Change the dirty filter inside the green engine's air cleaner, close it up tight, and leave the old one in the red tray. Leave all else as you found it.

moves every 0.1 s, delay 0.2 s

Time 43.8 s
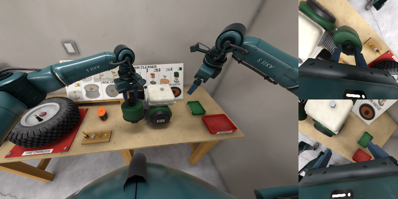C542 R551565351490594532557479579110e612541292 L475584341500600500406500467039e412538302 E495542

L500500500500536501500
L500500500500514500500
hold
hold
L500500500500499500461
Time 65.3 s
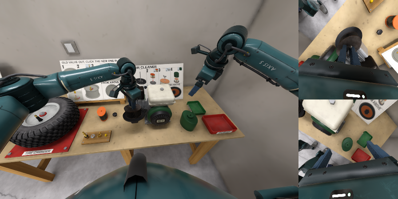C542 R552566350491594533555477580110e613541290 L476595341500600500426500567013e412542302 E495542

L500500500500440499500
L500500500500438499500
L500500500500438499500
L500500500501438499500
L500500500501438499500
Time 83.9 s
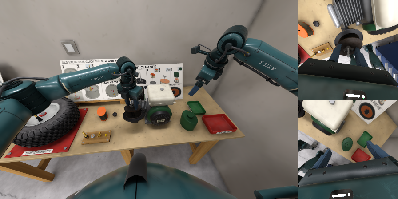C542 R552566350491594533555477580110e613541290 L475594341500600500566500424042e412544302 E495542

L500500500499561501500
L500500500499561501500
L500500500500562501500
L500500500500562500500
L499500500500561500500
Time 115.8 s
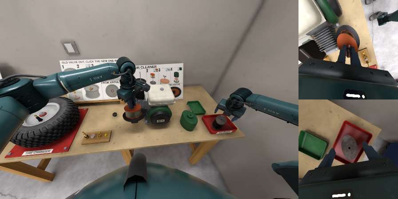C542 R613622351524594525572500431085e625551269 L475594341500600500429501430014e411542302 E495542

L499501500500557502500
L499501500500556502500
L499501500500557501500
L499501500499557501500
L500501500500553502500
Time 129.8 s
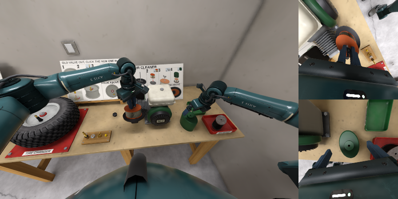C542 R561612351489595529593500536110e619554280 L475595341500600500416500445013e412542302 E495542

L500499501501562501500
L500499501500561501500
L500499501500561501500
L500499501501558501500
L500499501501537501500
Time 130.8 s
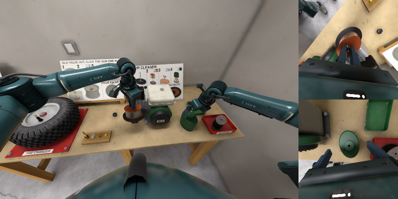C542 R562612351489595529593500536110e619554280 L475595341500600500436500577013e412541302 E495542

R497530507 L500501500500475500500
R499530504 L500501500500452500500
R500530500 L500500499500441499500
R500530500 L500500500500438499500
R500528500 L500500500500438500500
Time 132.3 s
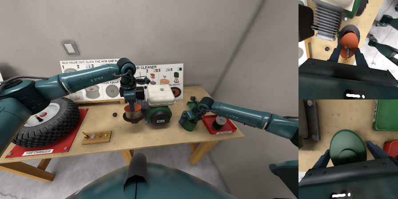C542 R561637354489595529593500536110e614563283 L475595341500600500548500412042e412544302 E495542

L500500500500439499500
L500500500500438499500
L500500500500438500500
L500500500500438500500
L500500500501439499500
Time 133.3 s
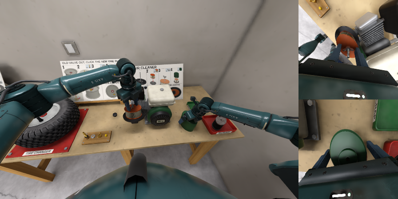C542 R560637354489595529593500536110e614563283 L475595341501600500549499587042e412546301 E495542

L500500500500443499500
L500500500500463499500
L500500500500486500500
hold
hold
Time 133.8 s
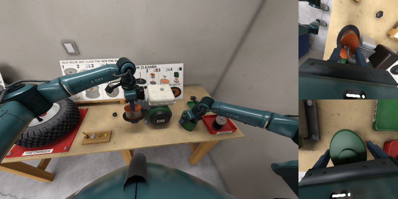C542 R561636353489595529593500536110e614562284 L475595341500600500473500596042e412546301 E495542

R500500501500500500462 L500500500500500500460
L500500500500500500460
R500500500 L500500500500500500464
hold
hold
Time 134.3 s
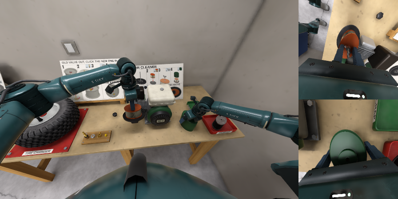C542 R560636354489595529593500536087e614562284 L475595341500600500473500596019e412547302 E495542

hold
L500500500500505500500
L500500500500525500500
L500500500500548500500
L500500500500560501500
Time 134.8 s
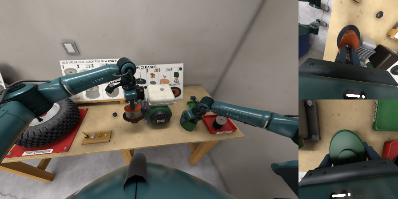C542 R560636354489595529593500536083e614562284 L476595341500600500487500599013e412546302 E495542

L500500500500562501500
L500500501500561501500
L500500501500561501500
L500500501500562501500
L500500501500562501500
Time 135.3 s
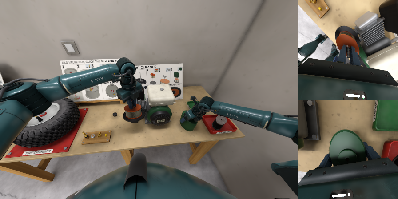C542 R561636354489595529593500536083e614562284 L476595341500600500589500546013e412545302 E495542

L500500501500562501500
L500500501500562501500
L500499501500561501500
L500499501500561501500
L500499501500561501500
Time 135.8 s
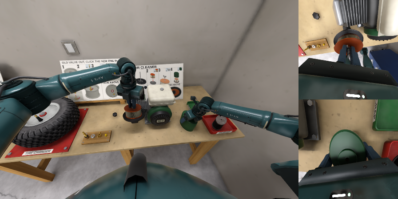C542 R561636354489595529593500536083e614562284 L475595341500600499586500449013e412544302 E495542

L500499501500562500500
L500499501500562500500
L500499501500562500500
L500499501500562501500
L500499501500562501500
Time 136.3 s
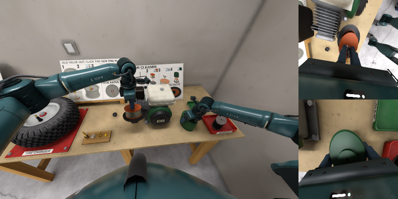C542 R561636354489595529593500536083e614562284 L475595341500600499480500402013e412543302 E495542

L500499501500561501500
L500499501500562500500
L500499501500562501500
L500499501500562501500
L500499501500561501500
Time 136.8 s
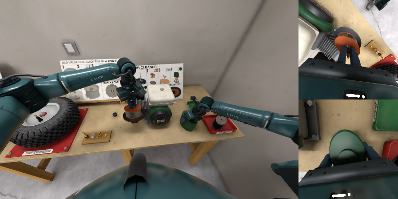C542 R561636354489595529593500536083e614562284 L475595341500600500403500475013e412542302 E495542

L500499501500562501500
L500499501500561501500
L500499501500558501500
L500499501500537500500
L500499501501514500500
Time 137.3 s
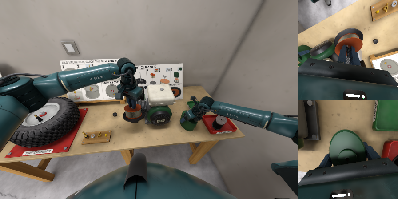C542 R561636354489595529593500536083e614562284 L476595341500600500426500568013e412541302 E495542

hold
hold
R500486500 L500499501500500500529
R499471501500499500500 L500500501500496500500
R497457501500495500500 L500500499500475500500
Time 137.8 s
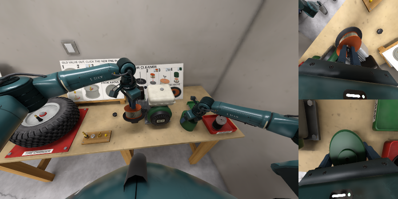C542 R561632354489595529593500536083e615561283 L475595341500600500435500576023e412541302 E495542

R496452498500490500500 L500501499501452500500
R494451498500486500500 L500500500501441500500
R492454497499482500500 L500500500500438499500
R492456497499480501500 L500500500500438499500
R492456497499480501500 L499501499500438499500
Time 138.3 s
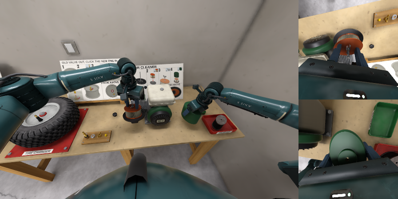C542 R558611353484595527584499554083e618553283 L476595341500600500400500507042e412542302 E495542

R492456497500481500500 L500500499500438499500
R491456497500481500500 L500500500500438499500
R492457496499481500500 L500500500500439499500
R492457496499481501500 L500500500500439499500
R492457497500481501500 L500500500500439500500
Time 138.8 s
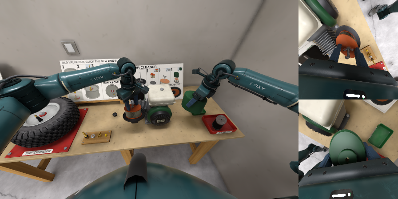C542 R554587351475595519560500580083e617547285 L475595341500600500450500413042e412543302 E495542

R493458497500481500500e493485511 L500500500500438500500
R494464497500484500500 L500500500501438499500
R495472498500488500500 L499500500501438499500e499498500
R497485499500493500500 L500500500500438499500
L501500500500439499500
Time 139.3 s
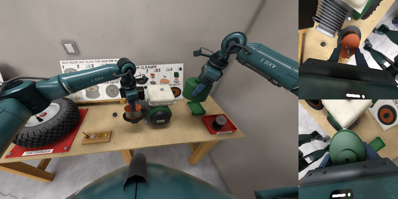C542 R551568349471595511533500594083e614541290 L475595341500600500557500418042e412544302 E495542

R501500500 L501500500500439500500
L500500500500438500500
L500500500500438499500
L499500499500439499500
L500500499500439499500
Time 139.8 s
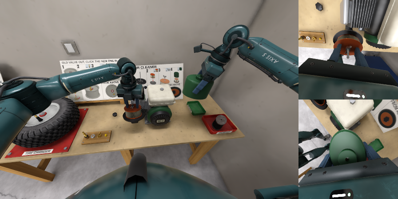C542 R551567349470595510531500595083e613541290 L475595341500600500596500527042e412544302 E495542

L500500500500439500500
L500500500500438500500
L500500500500439500500
L500500500500439499500
L500500500500443499500
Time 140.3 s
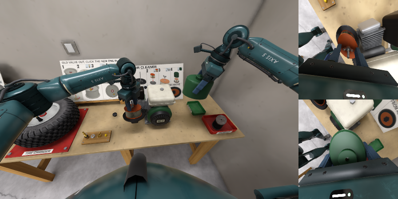C542 R551567349470595510531500595083e613541290 L475595341500600500518500598042e412546302 E495542

L500500500500463500500
L500500500500486500500
hold
hold
L500500500500500500460
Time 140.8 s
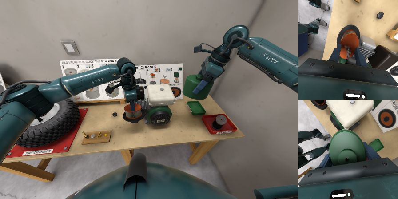C542 R551567349470595510531500595083e613541290 L475595341500600500474500596042e412547301 E495542

L500500500500500500460
L500500500500500500464
hold
hold
hold
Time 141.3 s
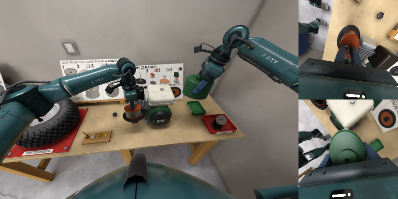C542 R551567349470595510531500595083e613541290 L475595341500600500473500596014e412547301 E495542

L500500500500504500500
L500500500500522500500
L500500500500542501500
L500500501500551501500
L500500501500553501500
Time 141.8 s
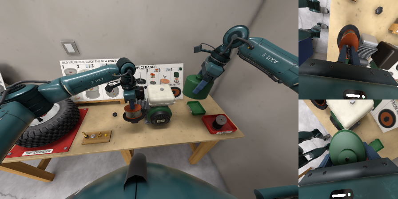C542 R551567349470595510531500595083e613541290 L475595341500600500513500599013e412547301 E495542

L500500500500554501500
L500500500500554501500
L500500500500554501500
L500500500500554501500
L500500500500553501500
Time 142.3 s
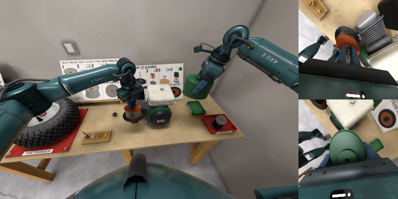C542 R551567349470595510531500595083e613541290 L475595341500600500585500553013e412545302 E495542

L500500500500554501500
L500500500500554501500
L500500500500552501500
L500500500500547501500
L500500500500540501500
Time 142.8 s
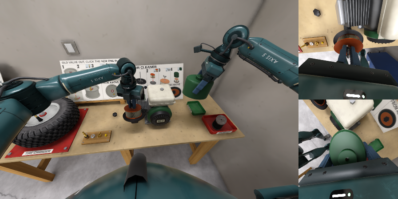C542 R551567349470595510531500595083e613541290 L476595341500600500588500452013e412544302 E495542

L500500500500537501500
L500500500500537501500
L500500501500536500500
L500500501500537500500
L500500501500538500500
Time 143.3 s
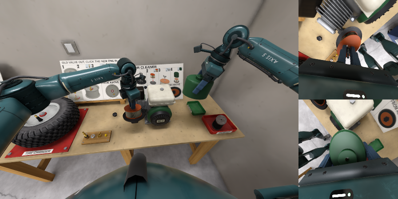C542 R551567349470595510531500595083e613541290 L475595341500600500546500411013e412543302 E495542

L500500501500535501500
L500500500500523501500
hold
hold
hold
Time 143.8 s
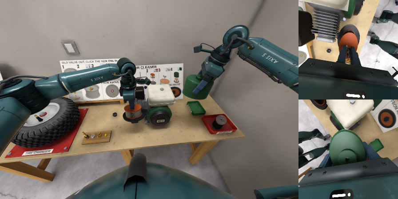C542 R551567349470595510531500595083e613541290 L475595341500600500504500400014e412543302 E495542

L500499501500503500538
L500497501
L500487500
L500475499
L499464499
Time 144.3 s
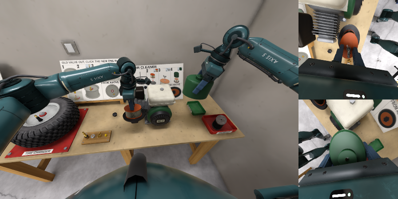C542 R551567349470595510531500595083e613541290 L475593341500600500502500400037e412542302 E495542

L495461501500497500500
L481475505500486500500
R497499500 L465495509500475500500
R485500499500498500500 L455512511500469500500
R471500498500495500500 L454522511500467500500
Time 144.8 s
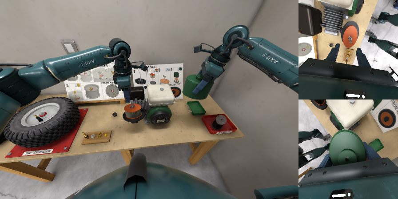C542 R550567349470595510531500595083e613541291 L468579343500600500520500402052e407535300 E495542

R459501497500493500500 L457528513500466500500
R452500496500492500500 L459532515500465500500
R450500496500492500500 L465535516500465500500
R449500495500492500500 L470539517501465500500
R449501495500492500500 L478543519501465500500
